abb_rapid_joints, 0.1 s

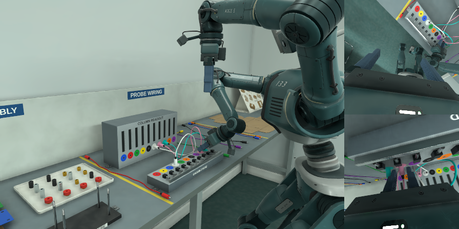R joints 100 8 -128 126 -128 98 154, 392 -109 58, 66 -36 -66, 48 88 0, 27. L joints 151 44 -119 105 134 -98 53, 362 206 377, 0 0 -100, 0 -100 0, 110. Torso joints 355. Base. Camera 328 935 450, 19 -96 -22, -98 -20 1
T_ROB_R: MoveAbsJ [100.0,7.7,-127.6,125.7,-127.6,98.1,153.8], vmax, fine, tool0;
T_ROB_R: g_MoveTo 26.8;
T_ROB_L: MoveAbsJ [151.2,44.0,-118.6,104.8,133.9,-97.7,52.7], vmax, fine, tool0;
T_ROB_L: g_MoveTo 110.0;
Set_torso [355.3];
Set_base [0.0,0.0,0.0];

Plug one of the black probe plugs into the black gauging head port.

T_ROB_R: MoveAbsJ [101.5,7.2,-124.4,128.0,-124.4,100.6,154.3], vmax, fine, tool0;
T_ROB_L: MoveAbsJ [151.2,44.1,-118.6,105.0,133.8,-97.6,52.7], vmax, fine, tool0;
Set_base [0.1,0.0,0.0];
